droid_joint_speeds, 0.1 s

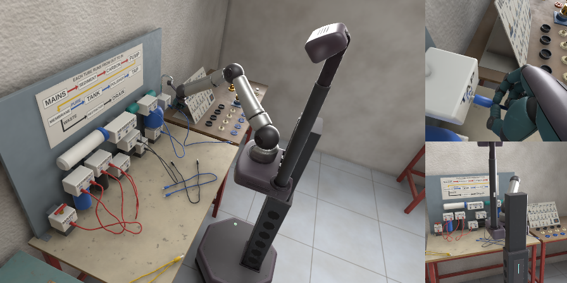R joints 34 59 21 71 111 -39 -50, 684 -306 208, 45 11 -89, -10 -98 -17, 0, tips 18 38 107, 20 54 109, 6 44 73, -10 40 66, -21 39 59. Torso joints 779. Base. Camera 43 1063 1161, 19 -76 -62, -93 -35 14

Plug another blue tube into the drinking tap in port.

[-0.03, 0.04, 0.03, -0.10, 0.03, -0.06, -0.05, 0.99, 0.014, 0.024, -0.037, 0.006, -0.014, -0.037, 0.000, 0.001, -0.011, 0.000, 0.000, 0.000, 0.001, 0.010, -0.013, 0.000, 0.000, 0.000, 0.00]
